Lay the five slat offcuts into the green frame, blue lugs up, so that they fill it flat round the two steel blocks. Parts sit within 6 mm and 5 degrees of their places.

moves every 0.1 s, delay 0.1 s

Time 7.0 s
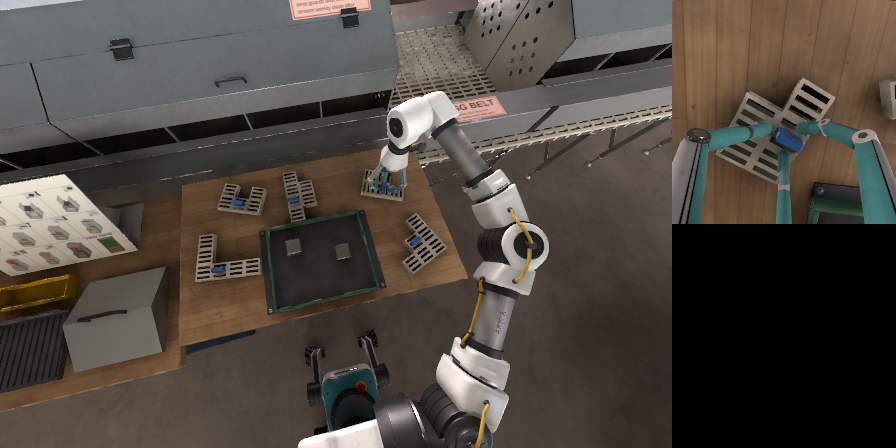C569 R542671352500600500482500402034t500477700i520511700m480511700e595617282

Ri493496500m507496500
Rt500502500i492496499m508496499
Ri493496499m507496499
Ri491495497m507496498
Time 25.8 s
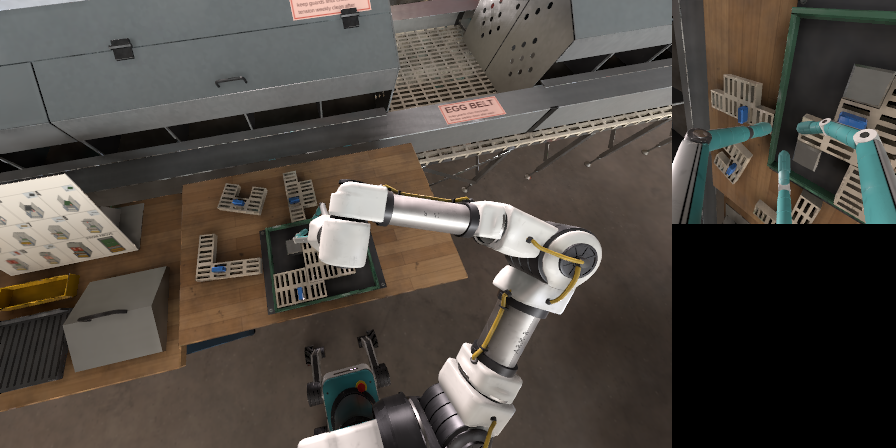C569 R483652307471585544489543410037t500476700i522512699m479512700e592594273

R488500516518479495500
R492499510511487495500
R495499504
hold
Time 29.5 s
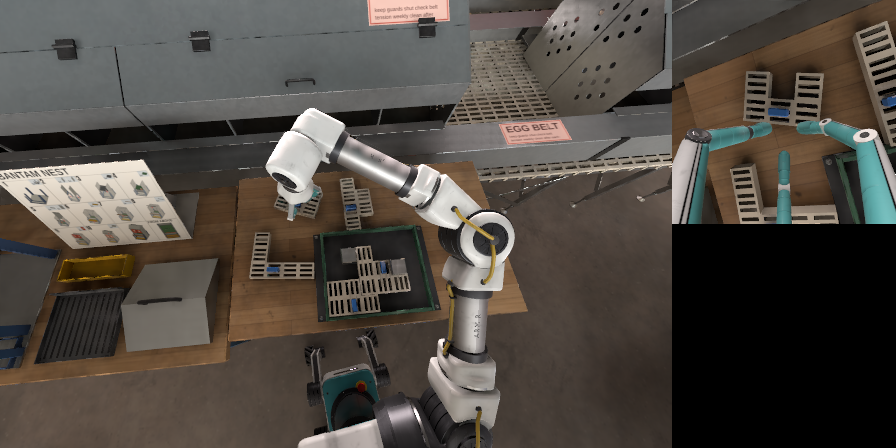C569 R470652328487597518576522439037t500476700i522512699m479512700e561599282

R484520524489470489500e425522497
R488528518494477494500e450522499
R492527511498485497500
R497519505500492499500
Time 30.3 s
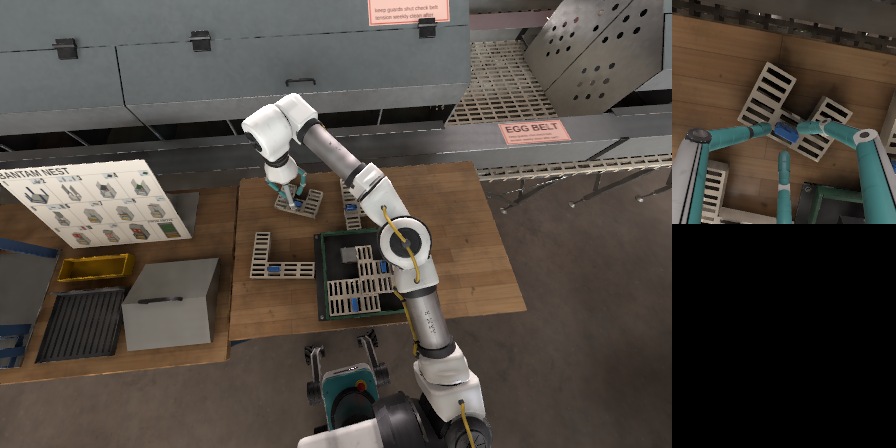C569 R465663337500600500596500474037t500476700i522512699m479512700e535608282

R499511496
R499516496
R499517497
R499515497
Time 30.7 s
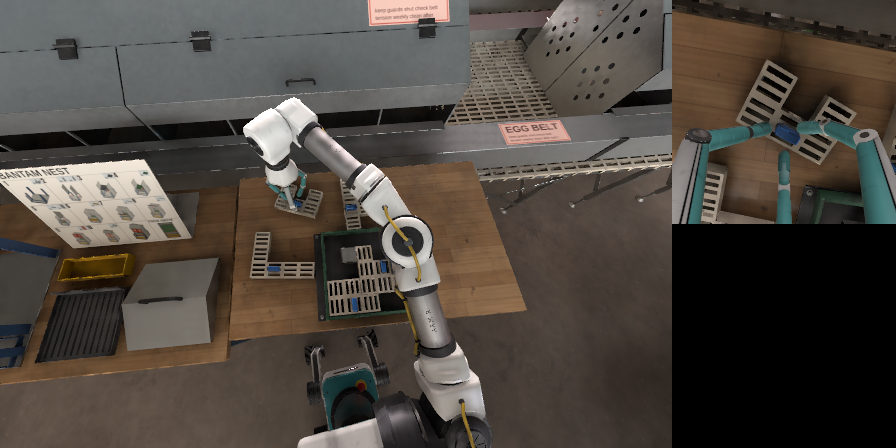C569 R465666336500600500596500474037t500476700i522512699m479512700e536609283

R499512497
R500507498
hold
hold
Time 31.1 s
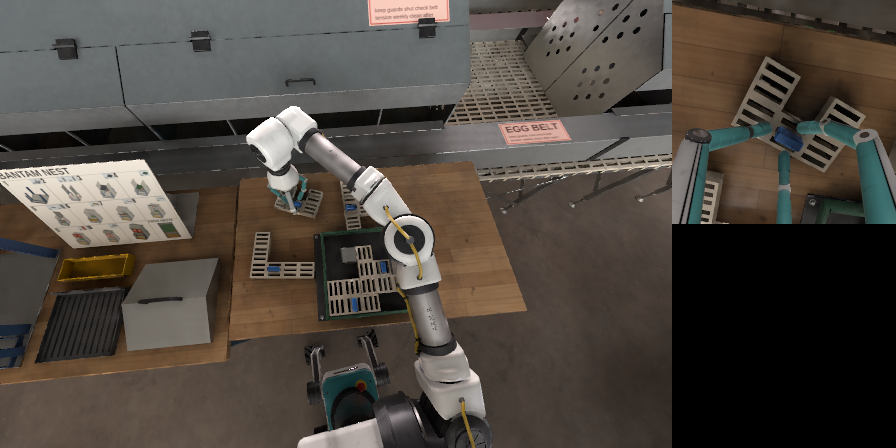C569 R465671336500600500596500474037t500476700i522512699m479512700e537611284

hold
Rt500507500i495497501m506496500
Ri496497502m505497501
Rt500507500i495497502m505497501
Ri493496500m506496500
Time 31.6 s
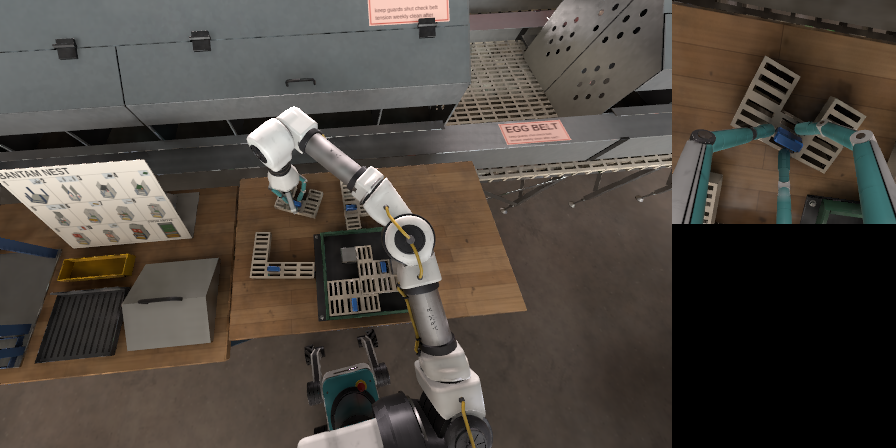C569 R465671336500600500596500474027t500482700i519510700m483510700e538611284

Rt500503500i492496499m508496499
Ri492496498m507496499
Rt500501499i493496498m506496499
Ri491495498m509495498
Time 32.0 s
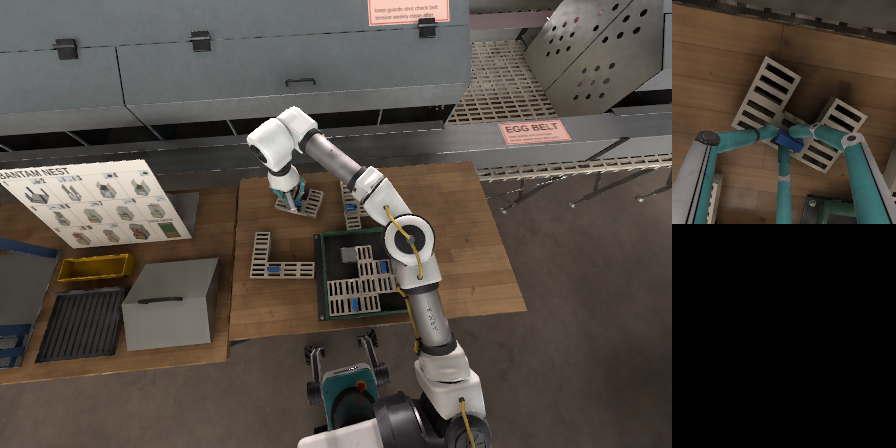C569 R465671336500600500596500474016t500484700i512506701m489506701e537611284

Rt500501498i490496497m510495497
Ri488496496m512496496
Rt500504499i487497496m513497496
Rt500505500i486498496m514498496
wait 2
R499495499
R499491499
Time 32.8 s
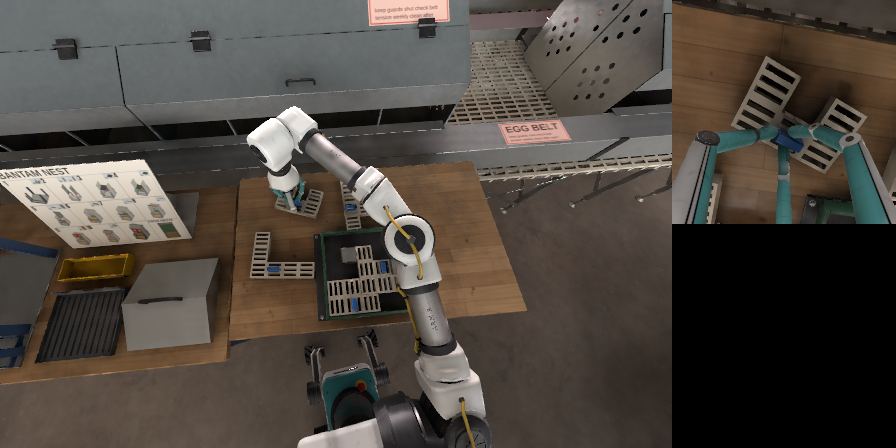C569 R465671336500600500596500474014t500485700i511506701m489506701e537611284

R499483498
R500477498
R500473498
R500475498
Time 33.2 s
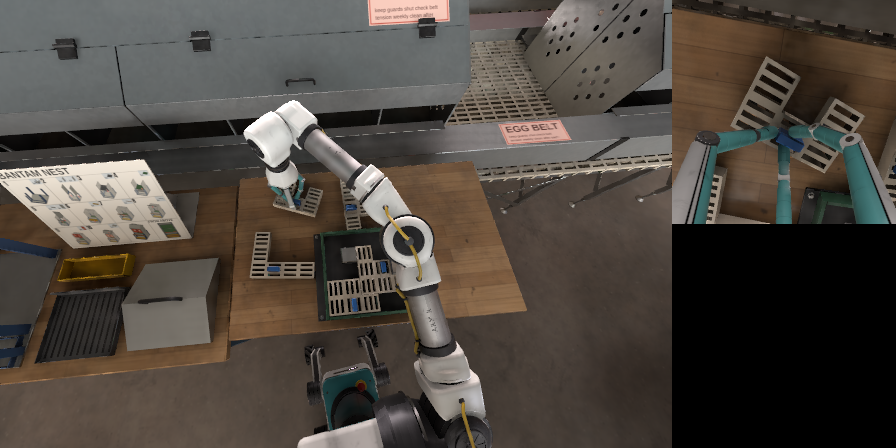C569 R465666336500600500596500474014t500485700i512506701m489506701e536609283

R499482498
R500490498
hold
hold
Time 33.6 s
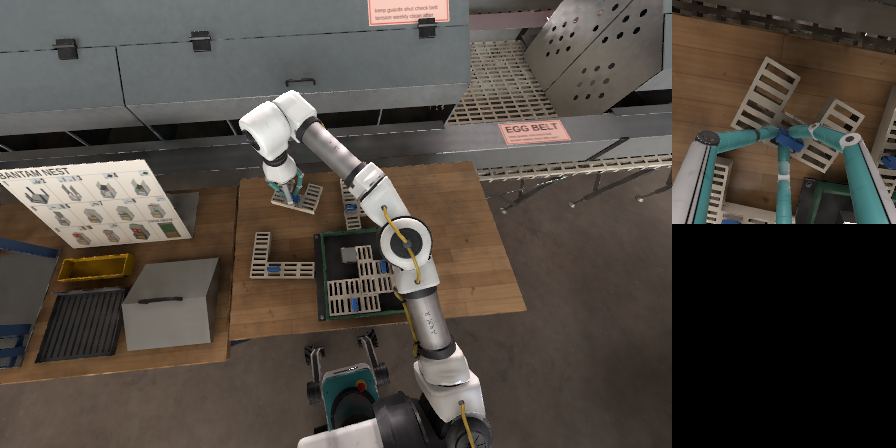C569 R465661336500600500596500474014t500485700i512506701m489506701e534607282

hold
R503489493501505500500
R508480486501510500500
R517475474501519499500
R524478464501527498500
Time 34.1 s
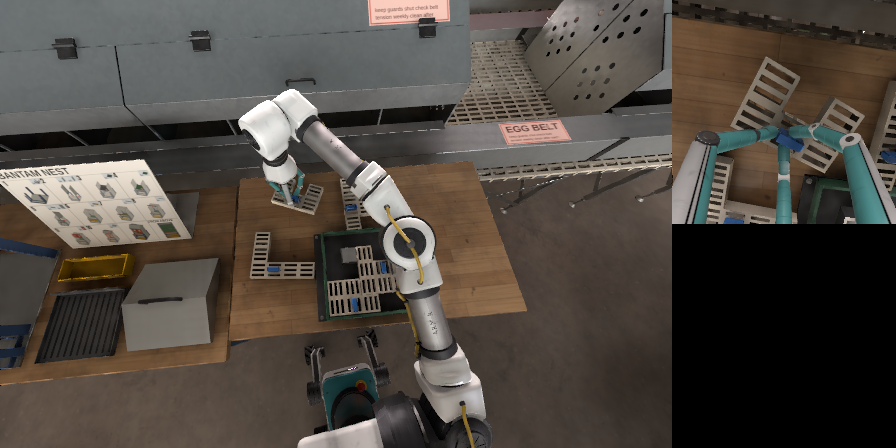C569 R466658334500600500595500469014t500485700i512506701m489506701e537605281

R530487457500533497500e546481499
R533493453500536498500e550482499
R535497452500538498500e551484496
R536498451499539499500
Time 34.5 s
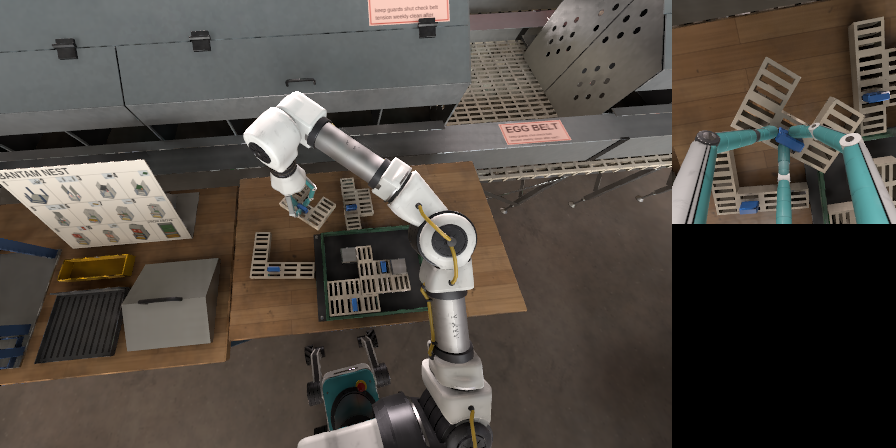C569 R475653322503600501580499440014t500485700i512506701m489506701e552597281

R536499451499539499500
R536500451499538500500
R535504452499537500500
R533509454499535500500
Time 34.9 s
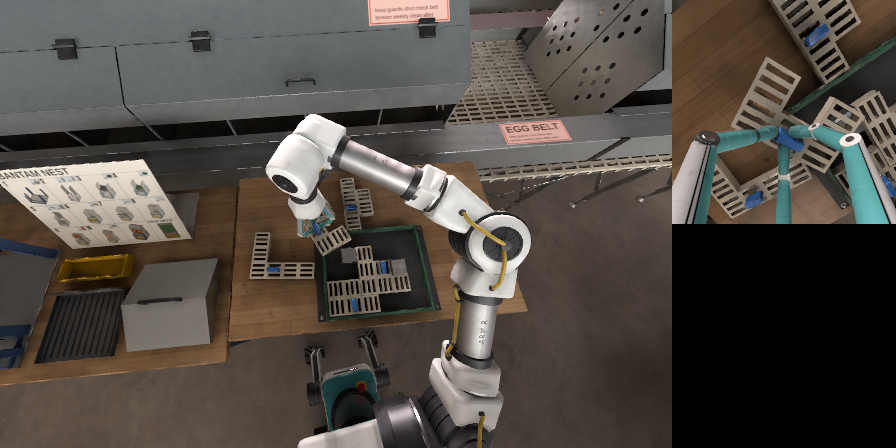C569 R487653306503600500546499411014t500485700i512506701m489506701e569592278

R527516463499529500500e535499492
R518521473499520500500
R510517485499511499500
R503510493499505499500
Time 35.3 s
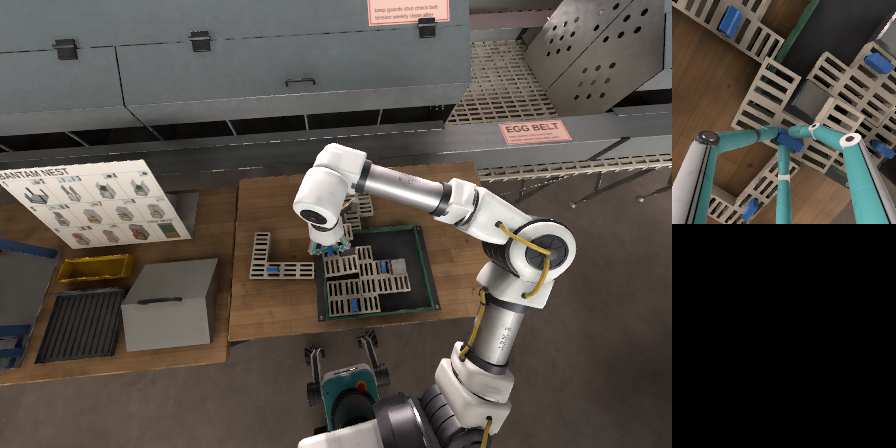C569 R496658293502600499513499401014t500485700i512506701m489506701e582591275

hold
hold
hold
R500501500
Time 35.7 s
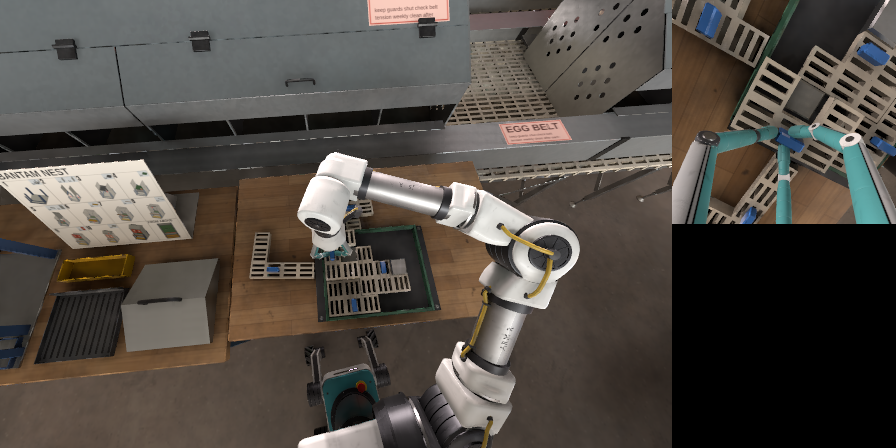C569 R497660291503600498508498400014t500485700i512506701m489506701e583592275

R500504500
R500509500500499499500
R500512500
R499513499
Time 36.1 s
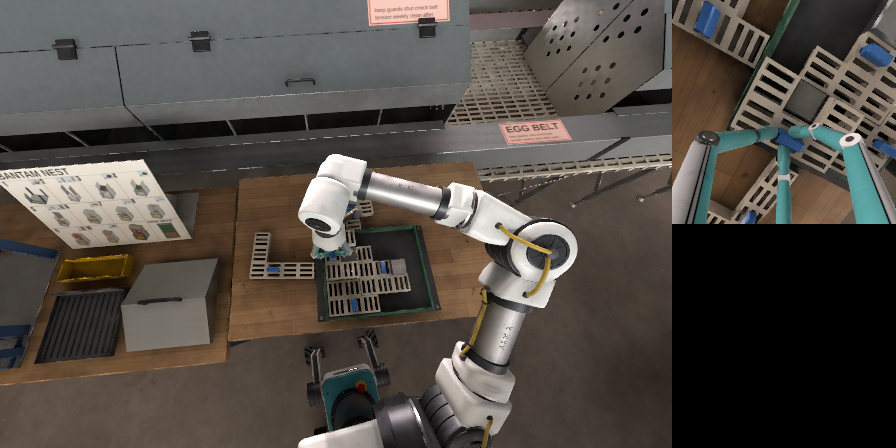C569 R498662292503600498509498400014t500485700i512506701m489506701e583592275

R499513499500500500500
R499513499
R499512499
R499508499
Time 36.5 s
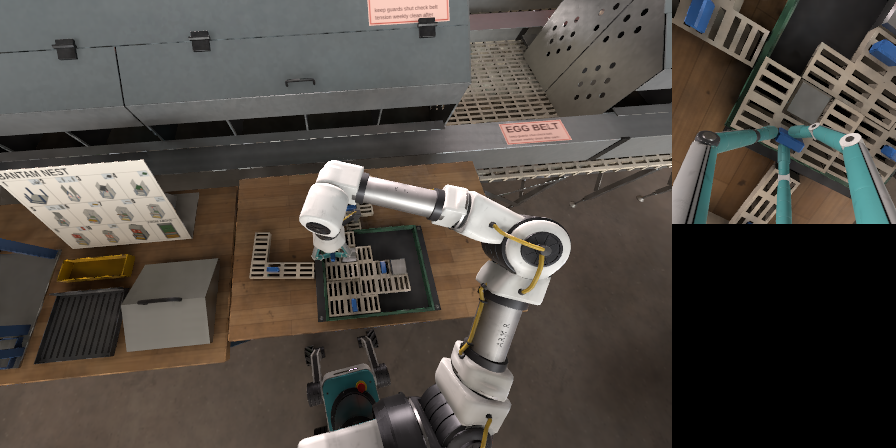C569 R498667292503600498509497400014t500485700i512506701m489506701e583594277

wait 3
R500499499t500499500i498499499m502499499
Rt500499500i500500501m500500501
Ri501501500m499501500
R499496499t500499500i501501500m499501500
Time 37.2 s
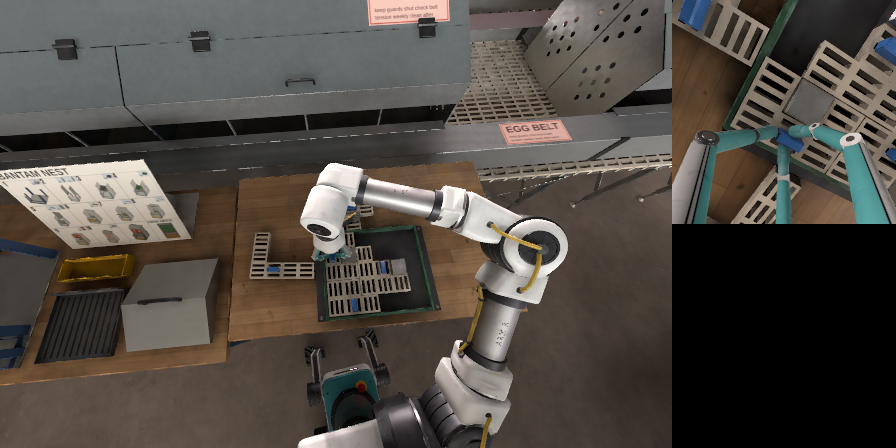C569 R498669292503600498509497400017t500484700i513507702m488506702e583595277

R499485499t500498500i502501499m499501499
R497473498502499501500t500497500i502502500m498502500
R489461493508497506500t500492500i507505499m492505499e506483488
R480458488516494512500t500492500i508505499m491505499e511482485
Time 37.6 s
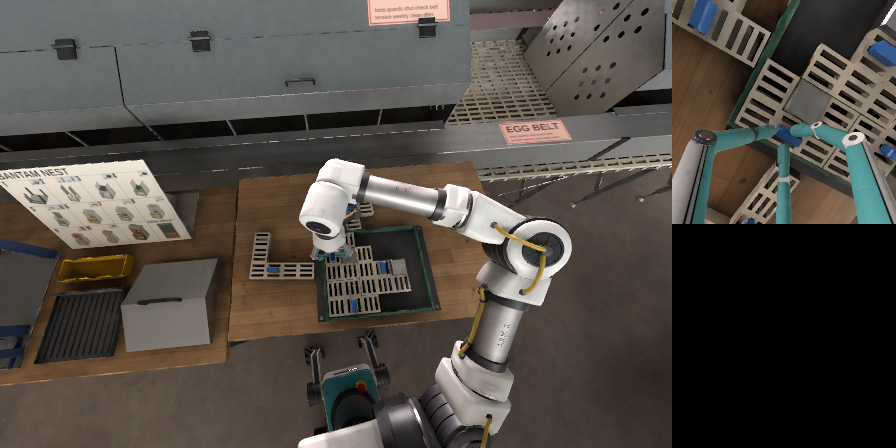C569 R497664292503600499510499400022t500481700i515508701m486508701e583594276

R471463484524491518500t500495500i506503499m494504499e520491488
R464474482528488522500t500500499i502501499e521499492
R454486481525485521500t500501500e508502498
R444493480517483515500e487498503
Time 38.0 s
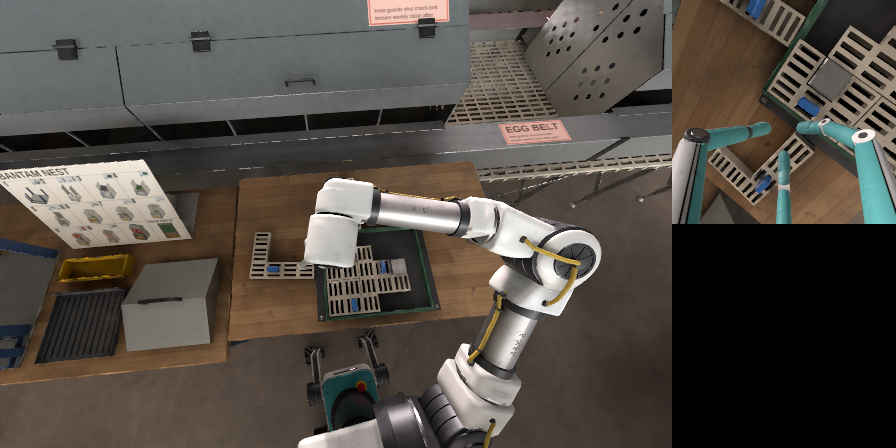C569 R486653289482595524517527405037t500475699i521512700m479513700e587589272

R438497481503483502500
R436502484490483488500
R440509488481485478500
R446518491478487475500
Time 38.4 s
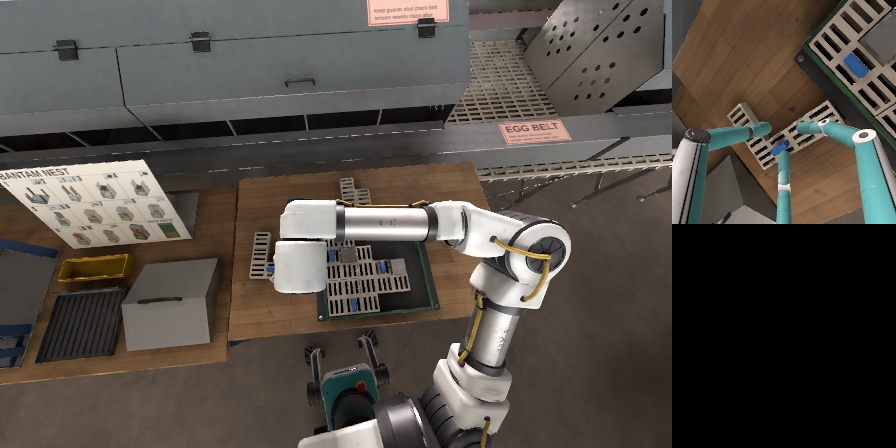C569 R466652284477595522535529411037t500475700i521512699m479513700e575588274

R459525492482490479500
R473528493488493485500
R486520495
R495510497498498497500
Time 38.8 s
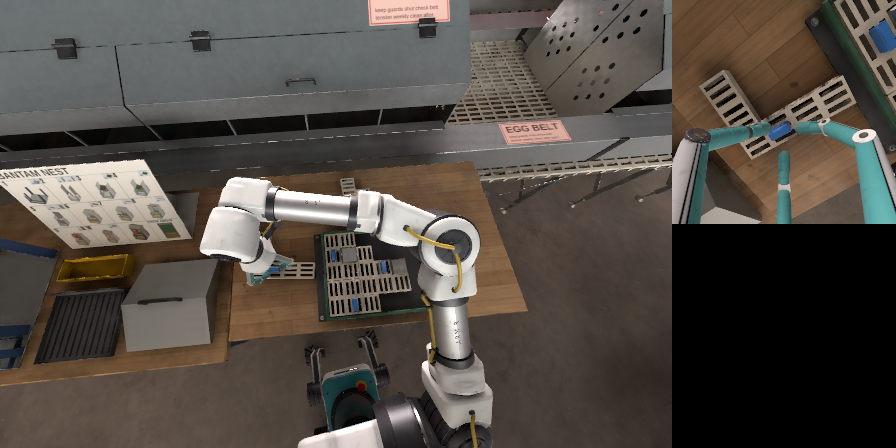C569 R455661280499600501549501413037t500475700i521512699m479513700e547593278

hold
R500500499
hold
hold
hold
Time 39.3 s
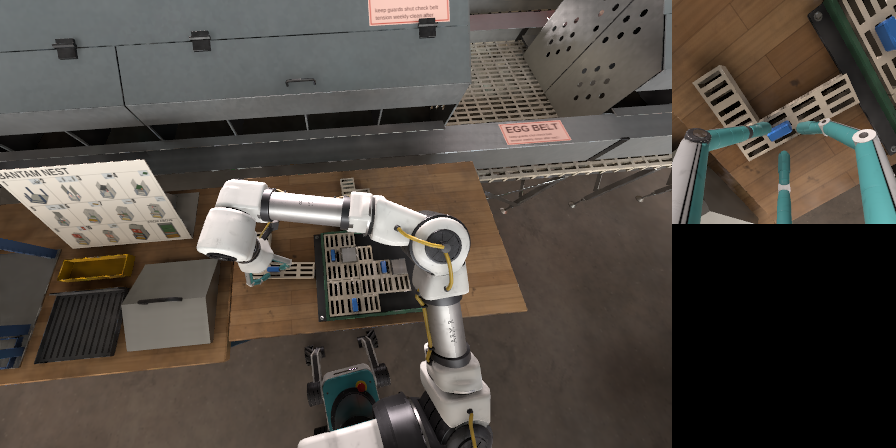C569 R455663280500600500550500413037t500475700i521512699m479513700e544595278

R499505499
R499511498
R499517498
R499518498
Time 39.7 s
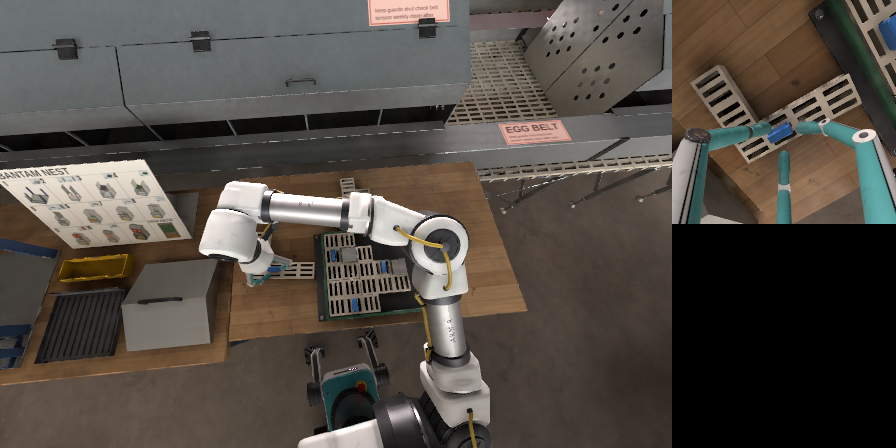C569 R454665280500600500550500413037t500475700i521512699m479513700e544596279

R499515499
R500512499
hold
hold
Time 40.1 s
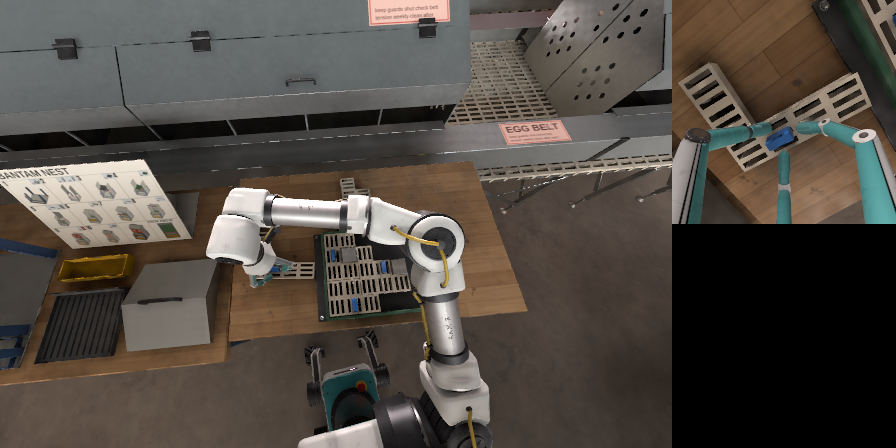C569 R454670279500600500550500413037t500475700i521512699m479513700e544598280

R499500499
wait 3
Rt500506501i494496500m507496500
Rt500505501m506496501
Rt500506500i493496500m506496500
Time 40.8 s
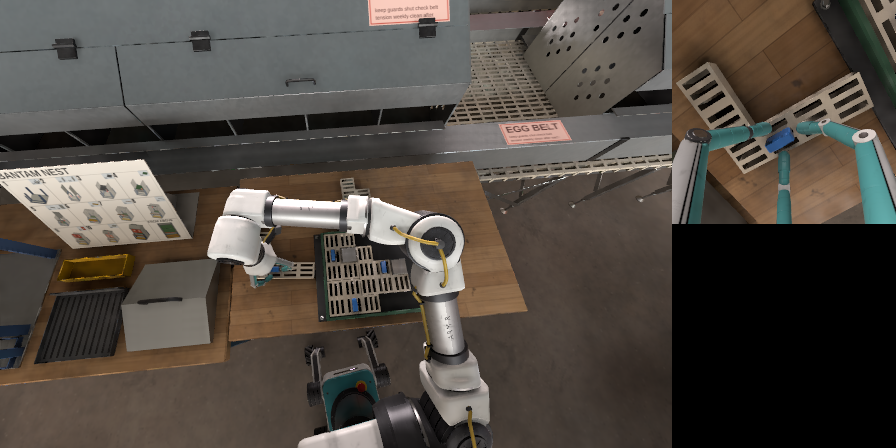C569 R454671279500600500550500413034t500477700i520511699m480512700e544599280

Rt500508499m507496499
Rt500508499m508496499
Rt500508500i497499500
Rt500507499i497499500m507495499
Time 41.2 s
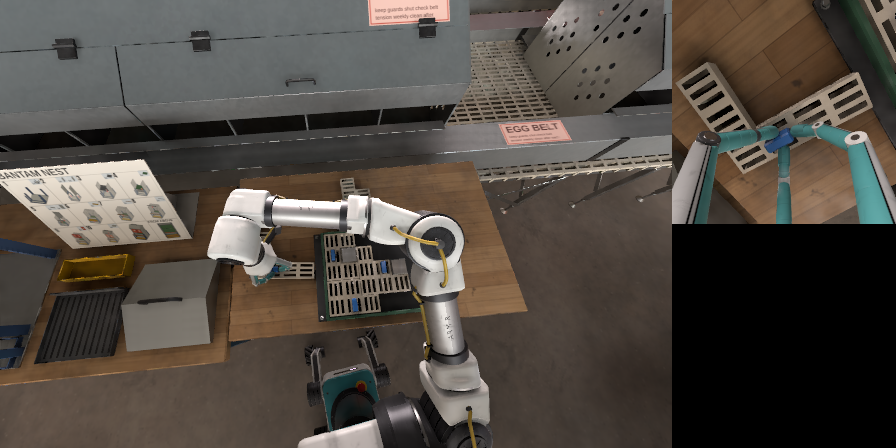C569 R454671279500600500550500413017t500486700i514508700m488507700e544599280

Rt500508499i496498499m508494498
Rt500511497i495498498m508492497
Rt500512496i494497498m509491496
Rt500512496i494496497m509489496
Rt500512496i494495497m508488496
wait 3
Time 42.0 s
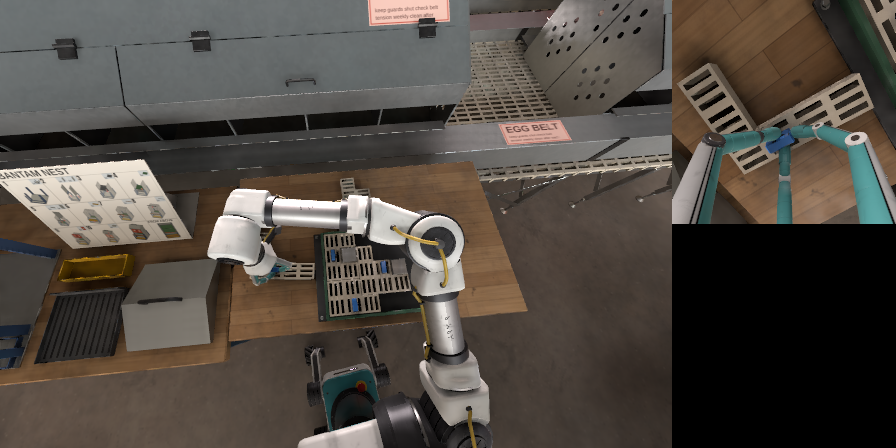C569 R454671279500600500550500413015t500489701i513509699m489508701e544599280

hold
R500500499
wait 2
R499496499
R499492499
R499484499
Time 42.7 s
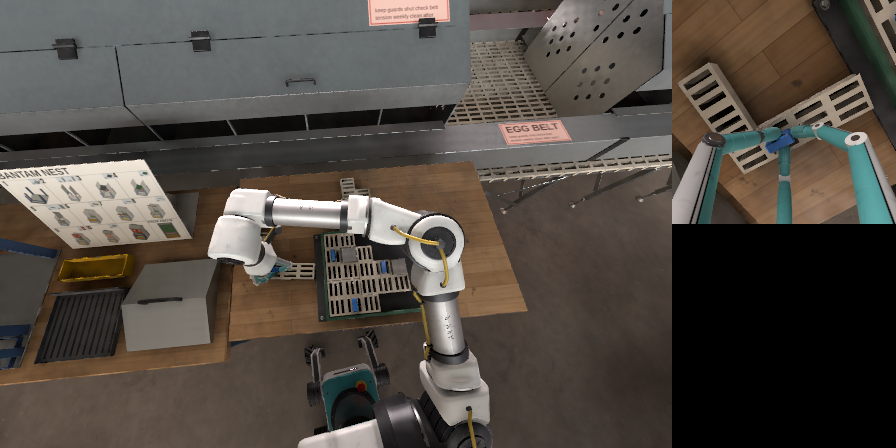C569 R454670279500600500550500413015t500489701i513509699m488508701e544599280

R499477498
R499473498
R499474498
R499482498
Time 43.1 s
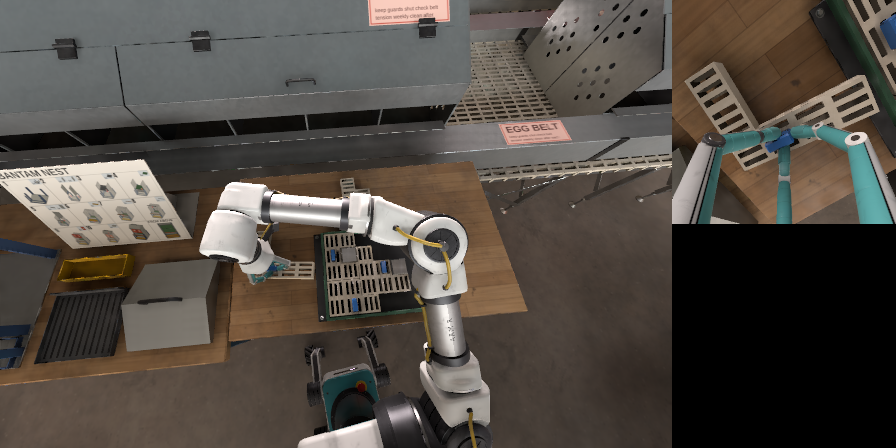C569 R454664279500600500550500413015t500489701i513508699m488507701e544596279

R500490499
hold
hold
hold
R507489498501497500500e507496499
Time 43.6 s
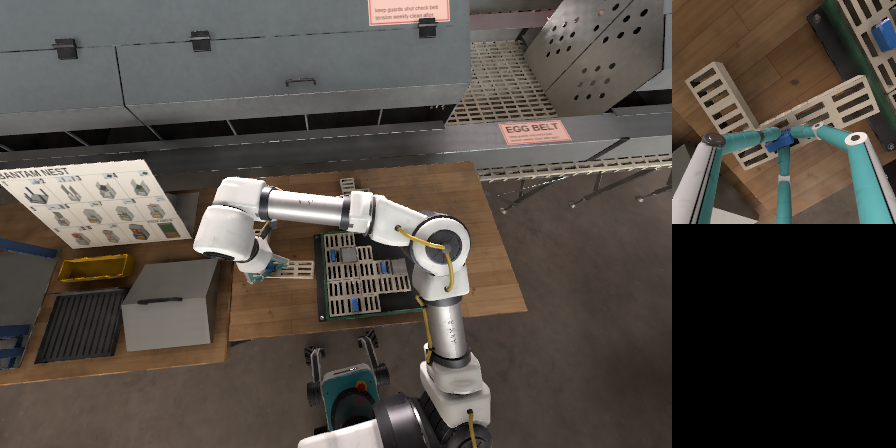C569 R454661279500600500550500413015t500489701i513508699m488507701e544595278

R516480498501493501500e517493499
R534474496501486502500e537492501
R550477495501479503500e555499505
R562485495500473504500e570508508
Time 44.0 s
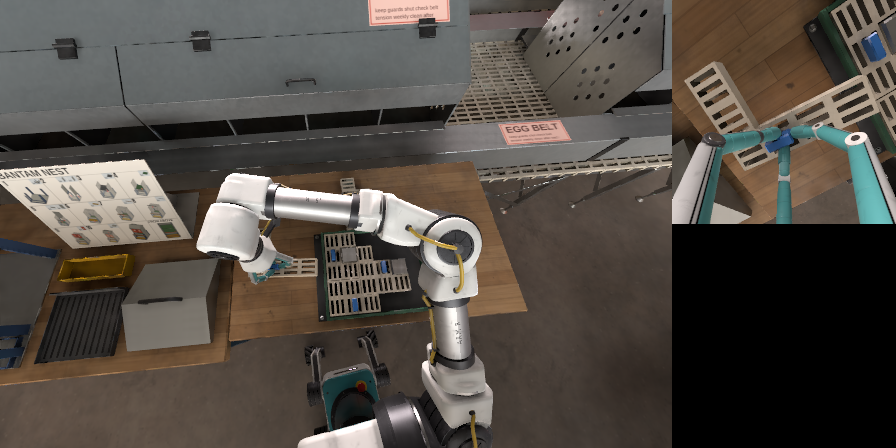C569 R459656279499600501556501417015t500489701i513508699m488507701e549592278

R568492495500471505500e577517508
R570497495500470505500e578521504
R569499495500469504500
R568499495500469502500
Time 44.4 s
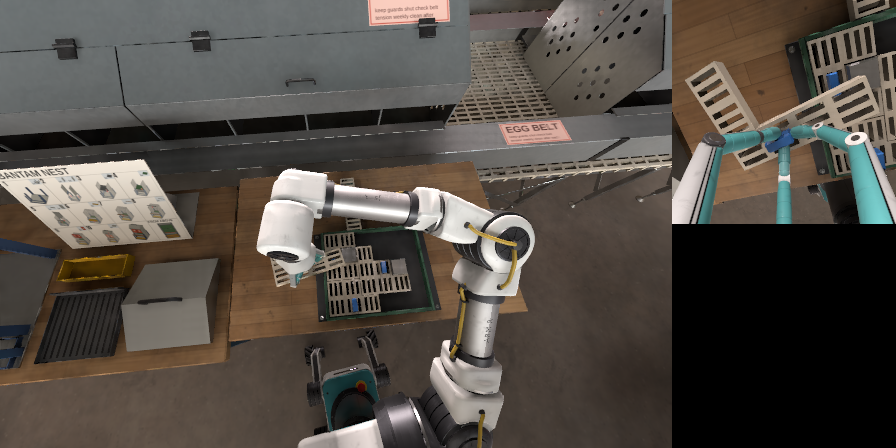C569 R480652278493600500579506438014t500489701i513508699m488507701e573595279

R567499495500469500500
R567499495500469499500
R566499495500469499500e556524486
R566499494500469499500e556525482
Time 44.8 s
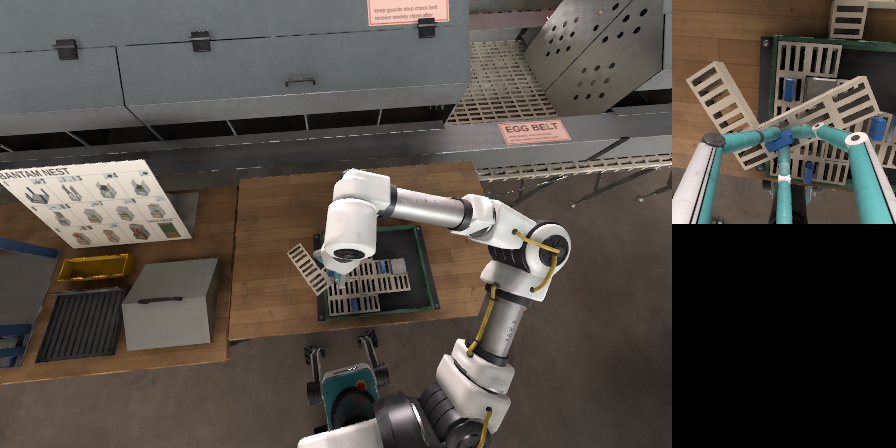C569 R503653277491600498595508470014t500489701i513508699m488507701e594604278

R566499494500469499500e553524479
R566499494500469499500e551526477
R566498494500469499500e549526474
R566499493499469499500e547525471
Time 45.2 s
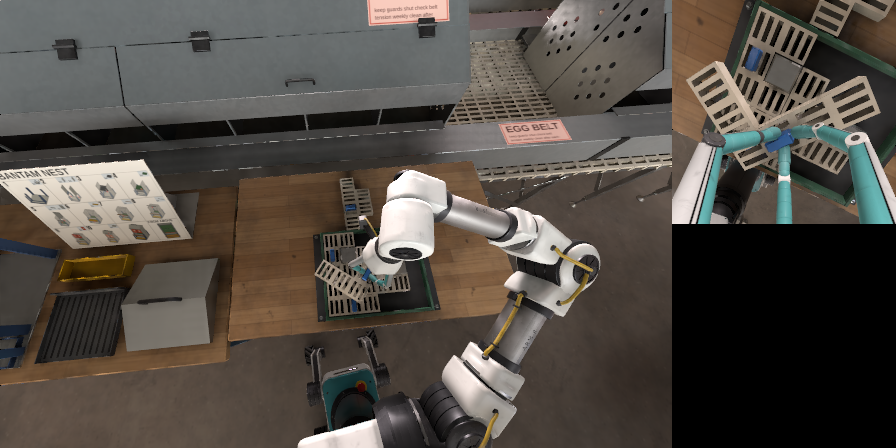C569 R525653275493600495600508505014t500489701i513508699m488507701e613611271

R566500494499470499500
R565503493500470499500
R561508493500472499500
R548516494500477499500e534524467
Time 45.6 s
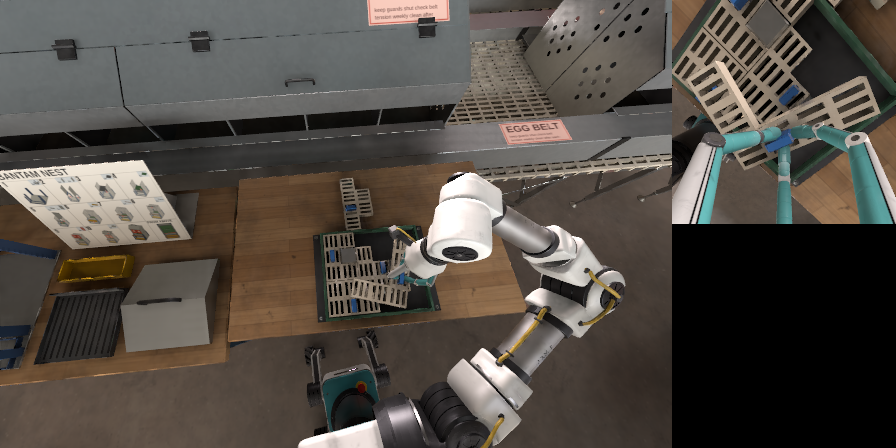C569 R547653273495600492592507539014t500489701i513509699m488507701e628619260

R533521496500484499500e526518472
R517517497500491499500e515512483
hold
hold
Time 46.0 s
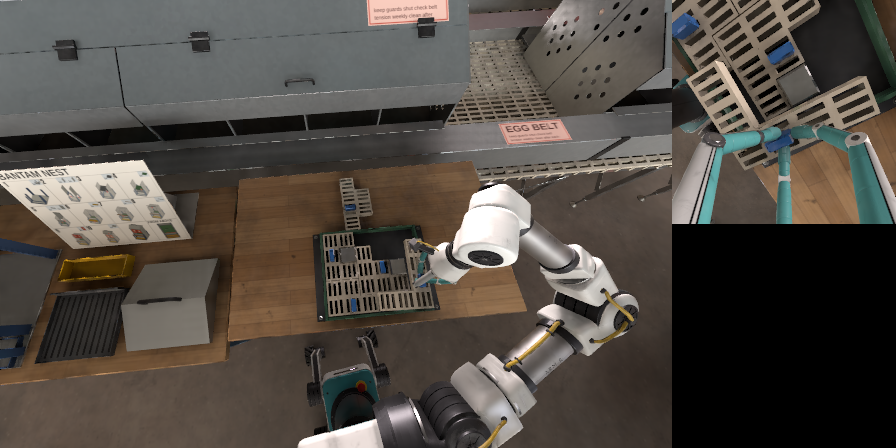C569 R561660272497600492581507558014t500489701i513509699m488507701e637626251

hold
hold
hold
hold
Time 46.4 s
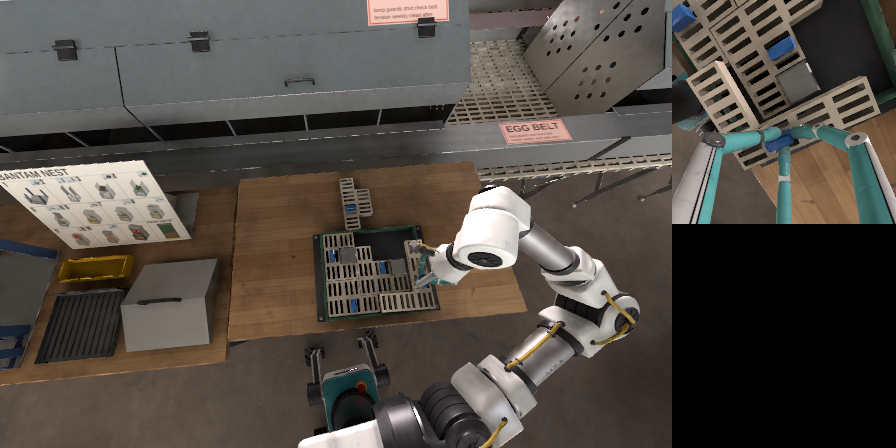C569 R561660271498600492580506559014t500489701i513509699m488507701e637626250

R499497499
hold
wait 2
R498502501499498501500
R498506502499497501500
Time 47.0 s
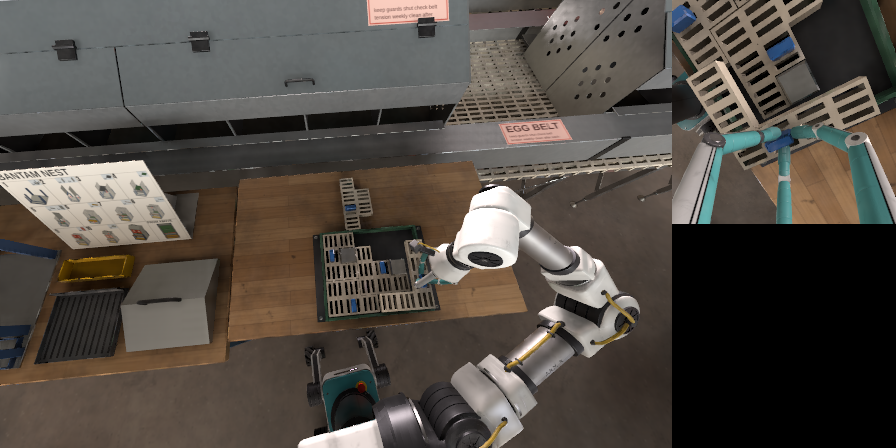C569 R561660271498600492580506559014t500489701i513509699m488507701e637626250

R499510502
R499512500
R499513499
R499514499
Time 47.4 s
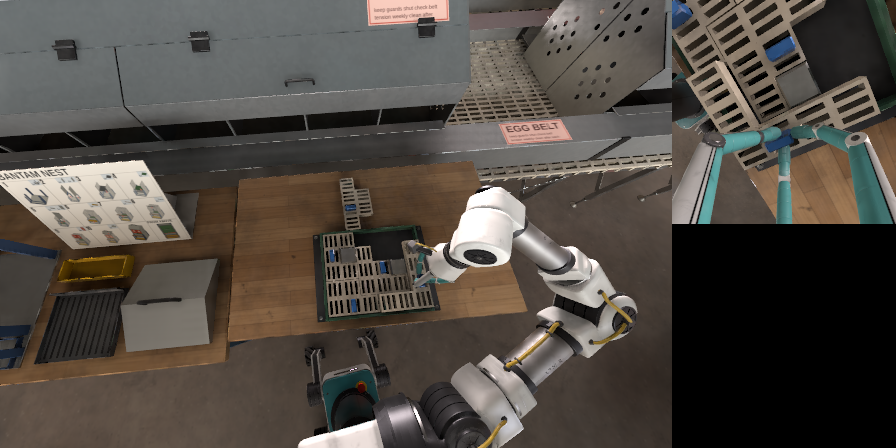C569 R561664272497600491579508561014t500489701i513509699m488507701e638628250

R500513499
R499511499
R499507499
hold
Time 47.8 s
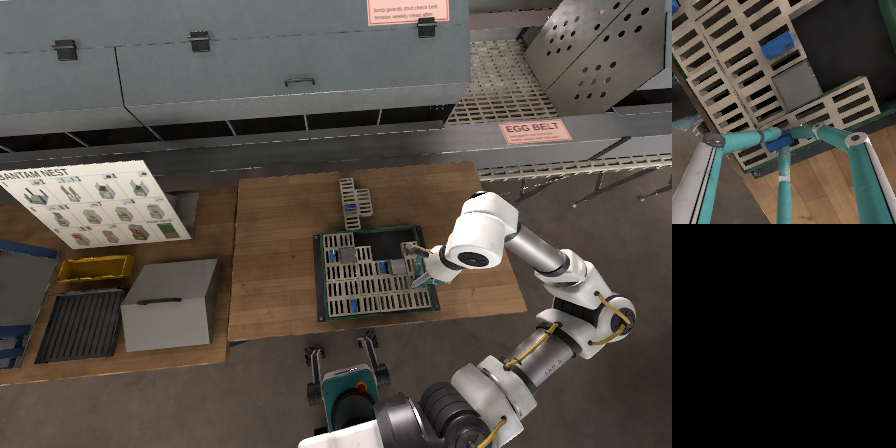C569 R561668272497600491579508561014t500489701i513509699m488507701e639630249

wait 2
R499499499t500502499i500499500m507492497
Rt500501500i500499500m502497499
Rt500500499i500501500m499500500
R499496499t500500499i501501500m499501500
R499485499t500499500i502501500m498501500
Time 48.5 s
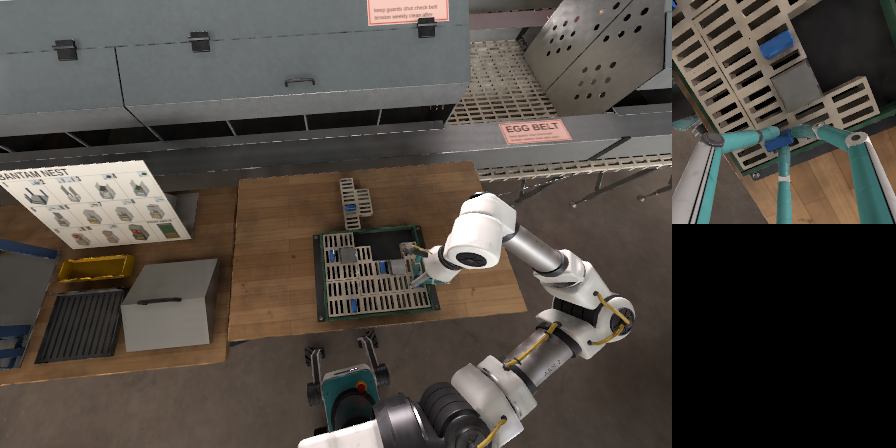C569 R561669273497600491579508561017t500487701i514509699m487508701e639630249

R498472501500499500500t500498500i502501500m498501500
R490460510501497499500t500494500i505503500m495503499e485483517
R480455522504494499500t500489499i510505500m492504499e476469523
R469461534511491499500e473462522
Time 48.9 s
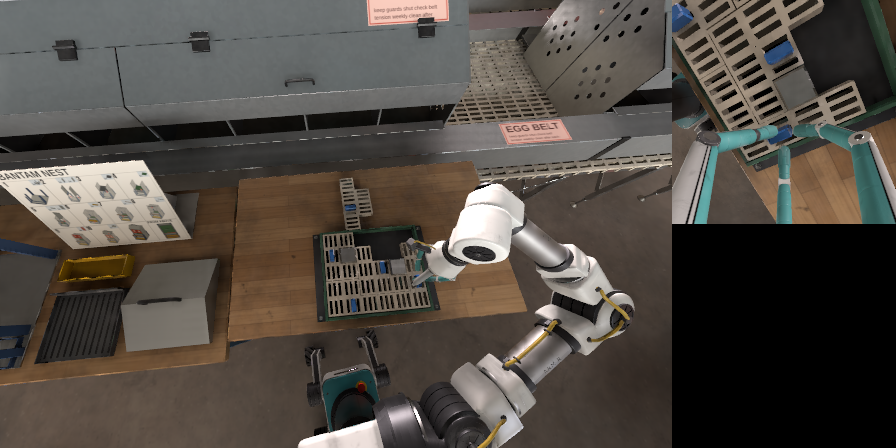C569 R559660275498600491578507562026t500482701i518511699m483510701e637628252

R462472541519489499500i504502500m497502499
R459485544526488500500t500499500i499499500e480476513
R458495545530488502500i497498500m500500499e485487510
R458499547530487503500e491494508
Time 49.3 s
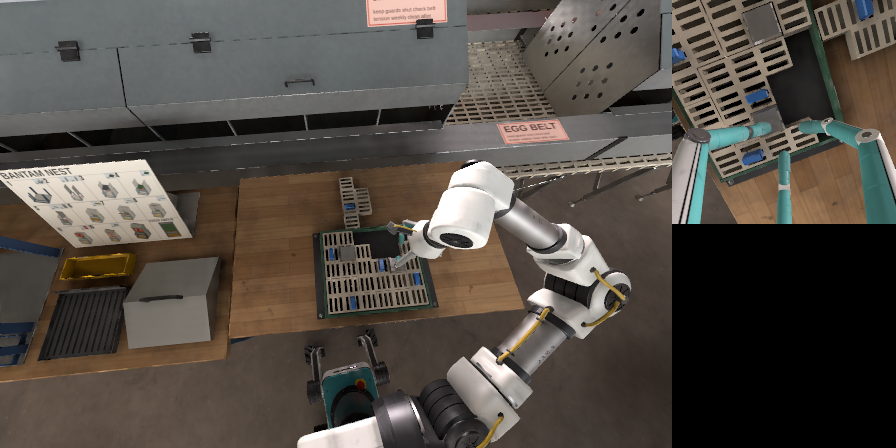C569 R547653291498599512570493571039t500475700i523514699m479513700e627617261

R458500548529487504500e492500509
R457499551522487503500e485499513
R456500553512487501500
R457500555496487497500
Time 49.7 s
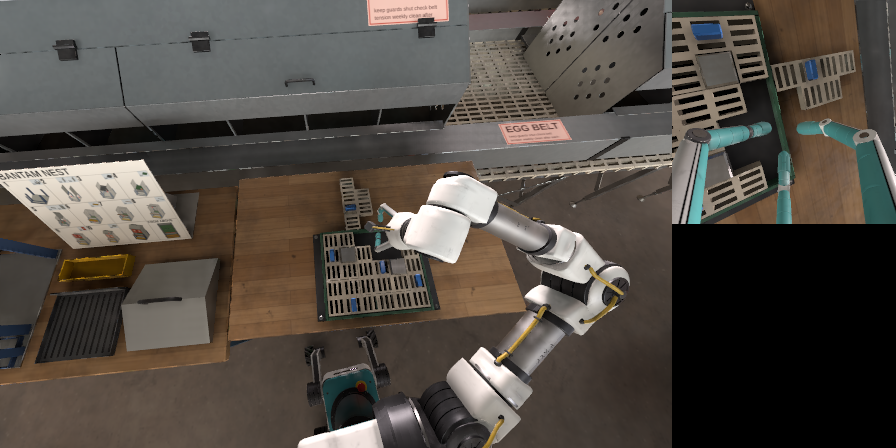C569 R533652309491591540559473576037t500475700i521513699m479512699e623613263

R459502554482488493500
R462509551472489490500
R465518546469490490500
R473526534476493492500
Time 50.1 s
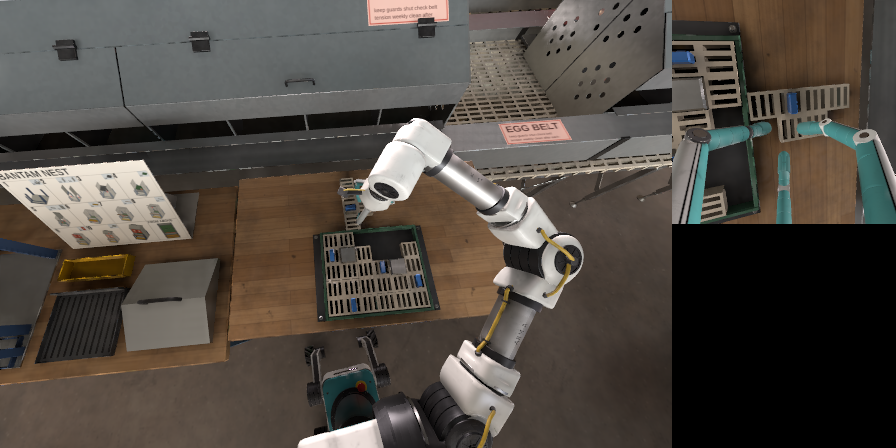C569 R520654325495598519546486588037t500475700i521513699m478512699e605611275

R482529523484495495500
R491521511
R497510504498499499500
R499502500
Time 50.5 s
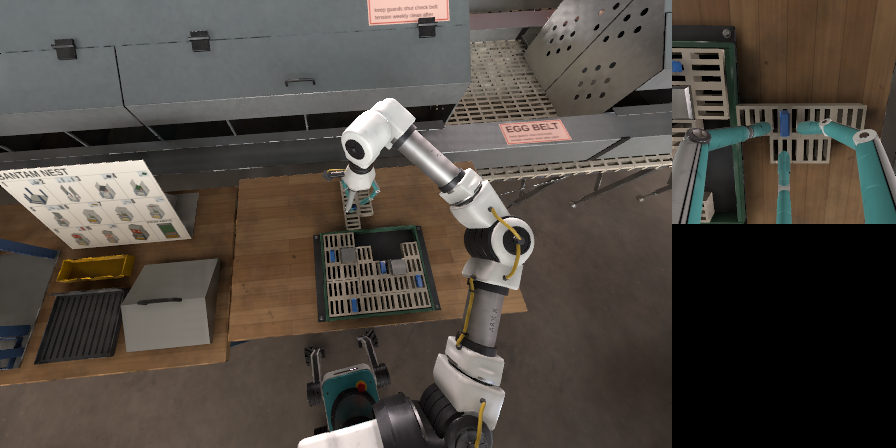C569 R515663331500600499540501592037t500475700i521513699m478512699e587614284

hold
hold
R499504498
R499510498
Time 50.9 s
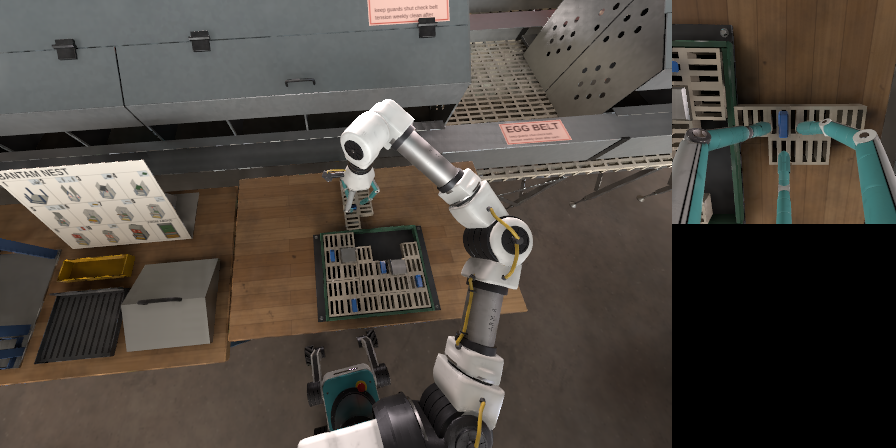C569 R515663332500600500540500591037t500475700i521513699m478512699e587615284

R499515498
R499517499
R499514499
R499510498
